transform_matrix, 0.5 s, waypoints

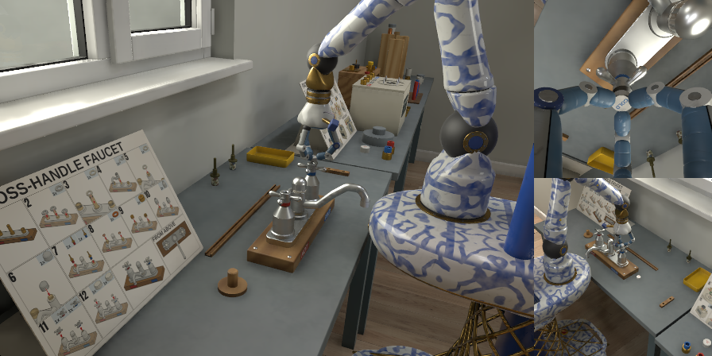R 408 -54 163, 1 0 -100, 98 21 1, 17, tips 0 -18 132, 14 7 132, -15 8 132. Base. Camera 127 1008 556, 33 -86 -38, -93 -37 5
matrix: -0.214 0.977 0.007 0.408 0.977 0.214 -0.003 -0.054 -0.004 0.006 -1.000 0.163; gripper: 0.017; thumb: 0.000 -0.018 0.132; index: 0.014 0.007 0.132; middle: -0.015 0.008 0.132
base: 0.000 0.000 0.000

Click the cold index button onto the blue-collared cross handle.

matrix: -0.227 0.974 0.007 0.408 0.974 0.227 -0.003 -0.053 -0.004 0.006 -1.000 0.150; gripper: 0.003; thumb: 0.000 -0.013 0.129; index: 0.009 0.004 0.128; middle: -0.009 0.004 0.128
